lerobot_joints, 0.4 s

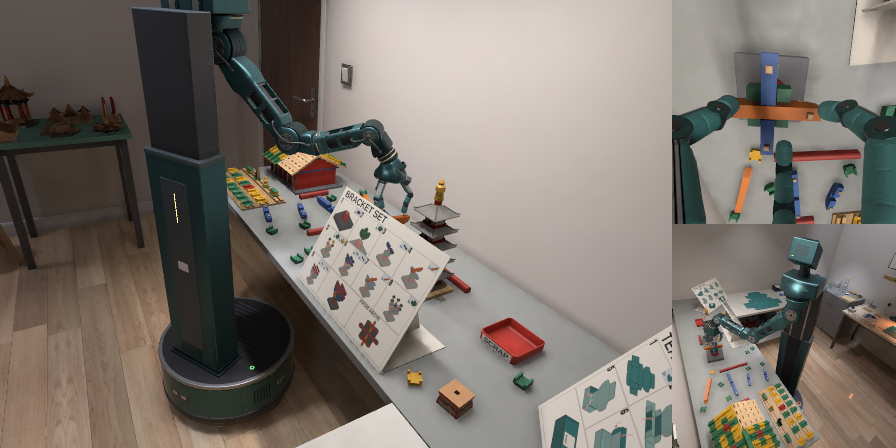R joints 79 36 74 8 -72 164, 190 -541 154, -4 0 -100, -43 90 2, 67, tips 0 -58 153, 40 23 152, -19 11 153. Torso joints 704. Base. Camera -997 -1025 729, 78 43 -45, 51 -86 5
{"j1.pos": 79.5, "j2.pos": 35.8, "j3.pos": 73.7, "j4.pos": 8.3, "j5.pos": -71.6, "j6.pos": 164.2, "grip.pos": 46, "thumb_x.pos": 0.0, "thumb_y.pos": -57.8, "thumb_z.pos": 152.8, "index_x.pos": 40.3, "index_y.pos": 23.3, "index_z.pos": 152.2, "middle_x.pos": -18.8, "middle_y.pos": 10.9, "middle_z.pos": 152.7, "t1.pos": 703.7, "forward.pos": 0.0, "left.pos": 0.0, "turn_left.pos": 0.0}

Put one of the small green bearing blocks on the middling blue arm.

{"j1.pos": 78.8, "j2.pos": 35.7, "j3.pos": 74.6, "j4.pos": 8.3, "j5.pos": -72.5, "j6.pos": 164.2, "grip.pos": 46, "thumb_x.pos": 0.0, "thumb_y.pos": -54.8, "thumb_z.pos": 152.8, "index_x.pos": 38.0, "index_y.pos": 21.8, "index_z.pos": 152.2, "middle_x.pos": -23.9, "middle_y.pos": 13.8, "middle_z.pos": 152.7, "t1.pos": 703.7, "forward.pos": 0.0, "left.pos": 0.0, "turn_left.pos": 0.0}
